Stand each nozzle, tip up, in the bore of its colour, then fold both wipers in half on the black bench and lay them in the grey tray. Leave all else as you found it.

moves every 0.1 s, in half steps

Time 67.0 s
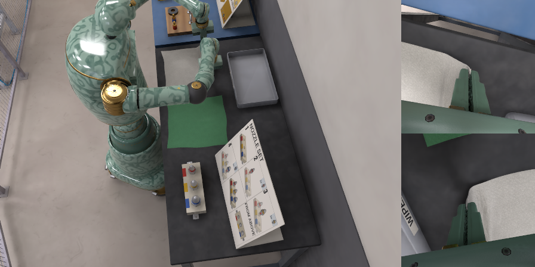C560 R503835530503600501401503485002e488773459 L494837591504600500599496514002e434778634

R492454499 L492454499
hold
L502500500
hold
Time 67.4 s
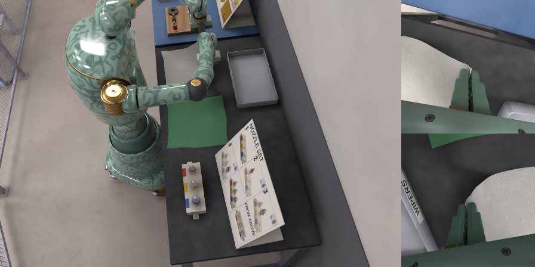C560 R502830530504600501401504486002e488769458 L493831591504600500599496514002e433776635

R498498500
hold
hold
R496480500500500498500 L496480500500500498500
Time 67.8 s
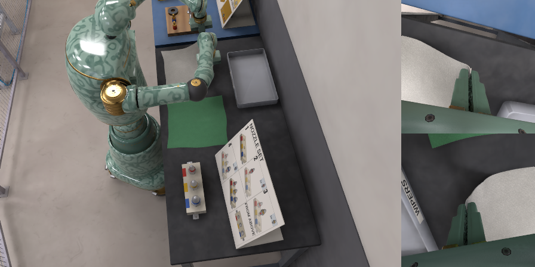C560 R502829530505600501401505486002e488769458 L493831591505600500599495514002e433776635

R492458499500500496500 L492458497500500496500
R490426499501502494500 L490426497501502494500
R494402499501502492500 L494404497503502492500
R504386502501502488500 L502388498503502488500
